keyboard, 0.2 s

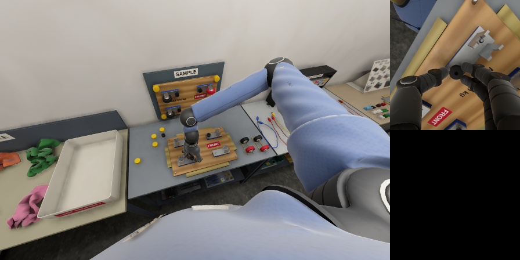R -18 794 381, 0 100 1, -78 0 63, 25, tips 0 -25 176, 15 22 178, -15 23 178. Camera 858, 0 79 61, 100 0 0

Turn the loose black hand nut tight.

> d1 r1 w1 q20 l1
